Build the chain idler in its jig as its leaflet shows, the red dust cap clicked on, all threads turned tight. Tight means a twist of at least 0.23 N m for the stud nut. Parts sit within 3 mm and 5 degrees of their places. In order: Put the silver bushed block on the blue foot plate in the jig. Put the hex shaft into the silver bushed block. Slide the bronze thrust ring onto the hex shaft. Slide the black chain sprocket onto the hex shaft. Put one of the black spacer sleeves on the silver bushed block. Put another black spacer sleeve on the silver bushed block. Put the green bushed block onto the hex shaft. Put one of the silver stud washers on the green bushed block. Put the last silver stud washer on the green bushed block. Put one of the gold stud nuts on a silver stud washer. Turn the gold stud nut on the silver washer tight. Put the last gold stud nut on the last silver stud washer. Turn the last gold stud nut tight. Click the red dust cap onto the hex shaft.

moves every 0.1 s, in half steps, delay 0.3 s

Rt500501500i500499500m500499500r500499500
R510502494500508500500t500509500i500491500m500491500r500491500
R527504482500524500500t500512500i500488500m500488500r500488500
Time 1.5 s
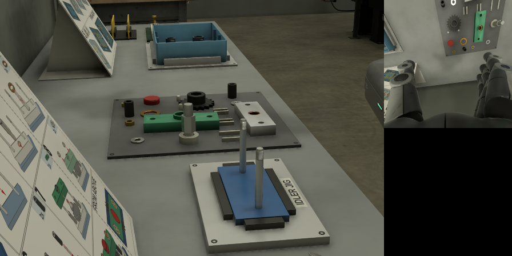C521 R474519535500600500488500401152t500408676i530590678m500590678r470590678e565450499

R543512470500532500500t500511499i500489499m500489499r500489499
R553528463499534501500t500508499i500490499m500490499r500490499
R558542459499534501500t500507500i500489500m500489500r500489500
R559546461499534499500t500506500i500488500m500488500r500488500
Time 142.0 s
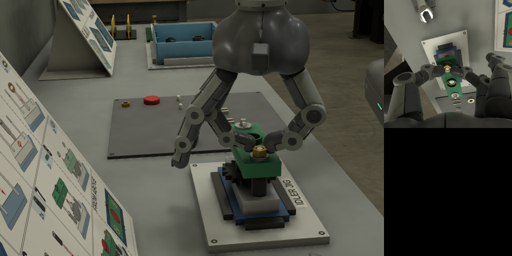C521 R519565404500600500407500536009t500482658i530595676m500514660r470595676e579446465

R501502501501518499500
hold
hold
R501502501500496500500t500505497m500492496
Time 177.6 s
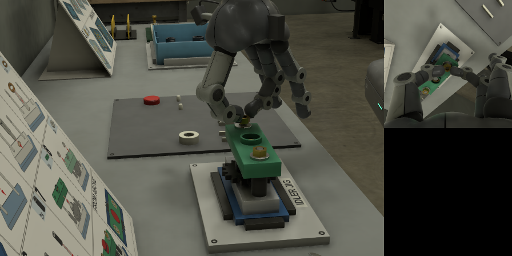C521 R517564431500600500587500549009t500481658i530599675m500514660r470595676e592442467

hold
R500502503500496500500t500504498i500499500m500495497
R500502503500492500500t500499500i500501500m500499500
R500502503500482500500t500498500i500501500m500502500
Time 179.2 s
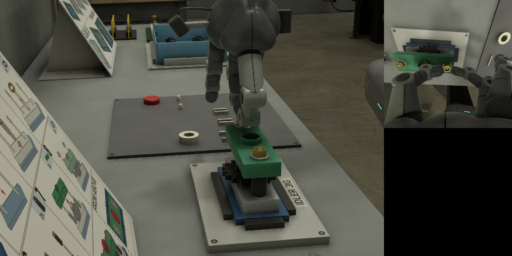C521 R516565432500600500470500596016t500479658i530614665m500519660r470614665e591442469

R500500500500402500500i500503498r500502498
R499500499500402500500r500503497
R499500499500402500500
R500498500500402500500
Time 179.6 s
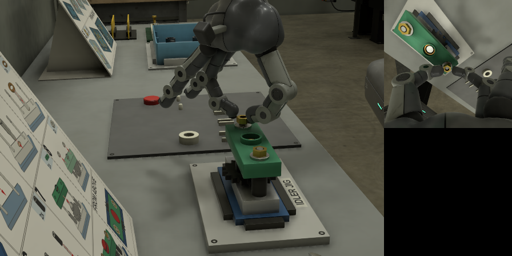C521 R516565431500600500413500549016t500479658i530623658m500519660r470622660e590442469

R500500500500408500500r500504496
R500500500500442500500
Rr500504496
hold
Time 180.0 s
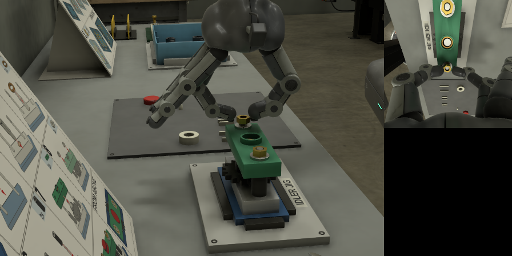C521 R516564431500600500403500476016t500479658i530625657m500519660r470622660e590442470

hold
R500500500t500504500m500496500r500503497
R500500500500506500500t500505500m500495500
R500500500500518500500t500505500m500495500
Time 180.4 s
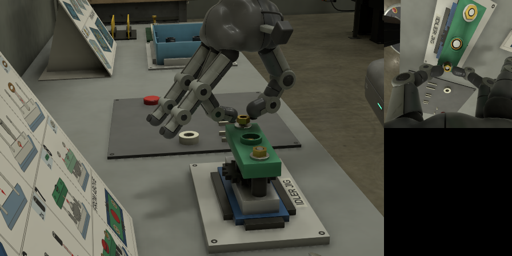C521 R516565431500600500408500460016t500479658i530625657m500519660r470622660e590442470

R500500500500534500500t500499500m500495500
R500500500500562500500t500500499m500498499
R500502500500588500500t500503498i500497502m500495497r500502499
R501502501499598499500i500495504m500496497r500499500
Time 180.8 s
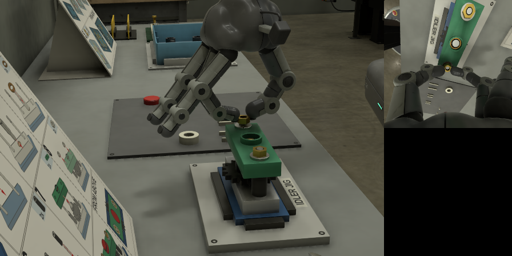C521 R516564431500600500405500469010t500482659i530625657m500515661r470621661e590442470

R500502503499600499500t500505498i500493506m500494497r500497502
R500502503500598500500i500492506m500493497r500493506
R501502501500598500500t500506497i500492506m500493496r500492506
R501502501500598500500i500492506m500492496r500492506e506502492
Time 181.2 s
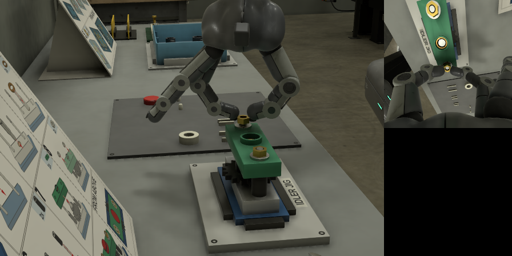C521 R516564431500600500406500534010t500481658i530621660m500514660r470620661e590442470

R501502501501598499500i500492505m500491496r500494504
R501502501501598499500t500507496i500492505m500490495r500493505
R501502501500600500500i500492505r500492505
R501502501501600501500i500492505
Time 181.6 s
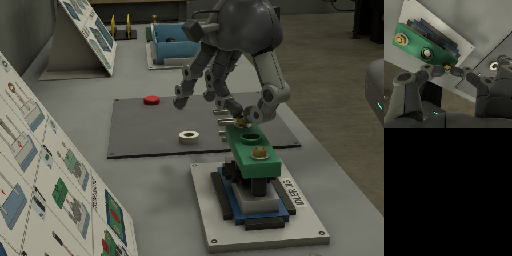C521 R516565431500600500455500590010t500481658i530612667m500515660r470611667e591442468

R501502501500598500500
R501502501500598500500i500496502r500497502
R503502500500598500500
R501502499500598500500
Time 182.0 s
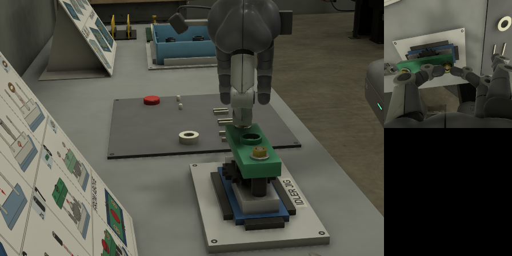C521 R517565432500600500530500595010t500481658i530602673m500514660r470604673e592442468

R501502499500592500500i500498501
R500502500501558499500i500497501r500501499
hold
hold
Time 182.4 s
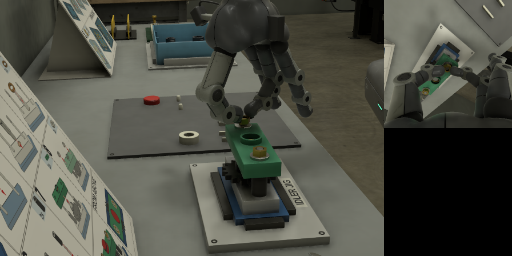C521 R517565431500600500587500549009t500481658i530599675m500514660r470601674e592442467

Ri500498500r500498501
Rt500505498i500499500m500493497
Rt500502499m500497499r500499500
R500500500500492500500t500499500i500501500m500501500r500501499
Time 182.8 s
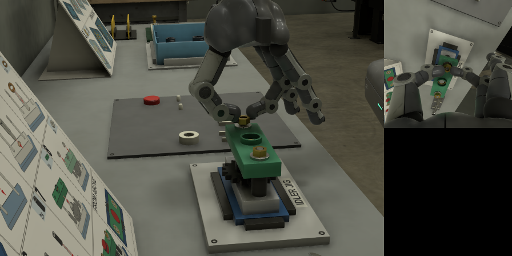C521 R517565431500600500594500534009t500481658i530594676m500514660r470601674e592442467

R500500500500480500500t500498500m500502500r500502499
R500502500500466500500t500496500i500501500m500503500
R499500501500440500500t500497500m500503500
R499500501500416500500t500499500i500513493m500503500r500510494
R499500501499406501500i500519489r500515490
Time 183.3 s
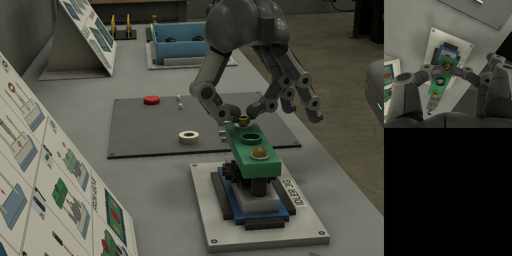C521 R517565431500600500588500547012t500480658i530596676m500516660r470602673e592442467

R500500500499404499500t500501500i500522486r500514490
R500498500500404500500i500515489r500512491e500500497
R499500501500406500500i500510492r500509493
R500500500500406500500i500506495r500506495
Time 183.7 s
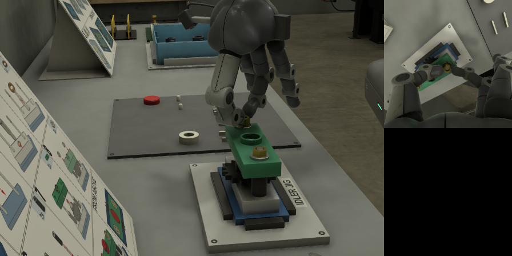C521 R517565432500600500539500592016t500478658i530613666m500518660r470615665e591442468

R499500501500406500500
R497500500500406500500r500501499
R499500499500406500500r500502498
R500500500500406500500
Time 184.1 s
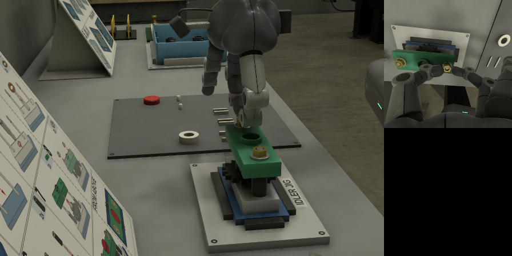C521 R516565432500600500467500594016t500479658i530624658m500518660r470623659e591442468

R500500500500404500500
R500500500500404500500
R499498499500406500500r500503497
R499498499500406500500
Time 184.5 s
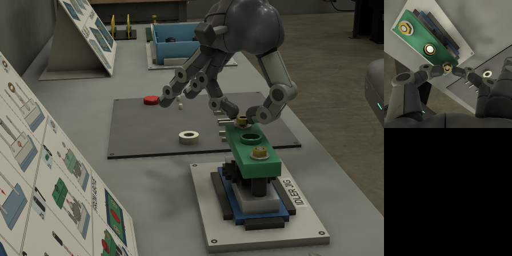C521 R516565431500600500412500548016t500479658i530624657m500518660r470623659e590442469

R500500500500406500500i500501499
R500500500500418500500
R501500499500454500500
R500500500
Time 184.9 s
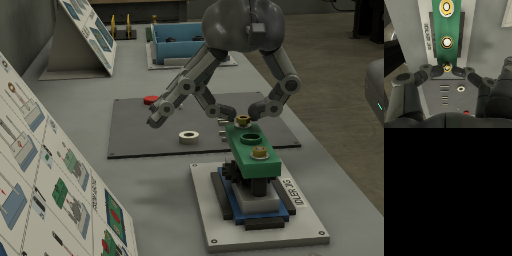C521 R516565431499600500403499477016t500479658i530624657m500518660r470622659e590442470

hold
hold
R500500500501504499500t500505500m500495500r500502498
R500500500500506500500
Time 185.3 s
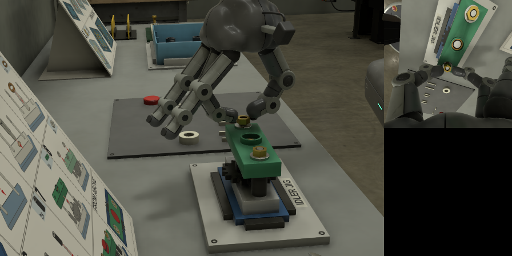C521 R516565431499600500409499458016t500479658i530625657m500518660r470622659e590442470

R500500500500518500500t500505500m500495500
R500500500500534500500t500499500m500498500
R499502501500560500500t500501498i500498502m500496498
R499502501500584500500t500502498i500494506m500495497r500499500
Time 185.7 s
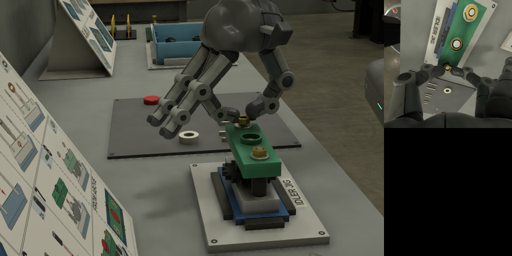C521 R516565431500600500407500464010t500482659i530625657m500515660r470621660e590442470

R500502503500594500500t500504498i500493506r500498502
R500500503500594500500m500495498r500497502
R501500501500594500500t500505498i500496503m500494497r500498501e506500492
R501502501500596500500i500498501m500493496r500497502
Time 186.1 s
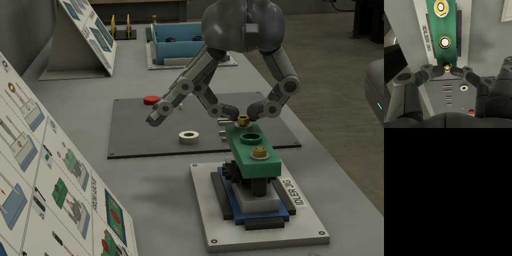C521 R516565431500600500402500521010t500481658i530620661m500514660r470618663e590442470

R501502501500596500500t500506497i500499501m500492496r500499501
R501502501500594500500t500506497i500499500m500491496r500501500
R501502501500594500500t500507496i500500499m500490495r500500499
R501502501500594500500i500499501r500498501
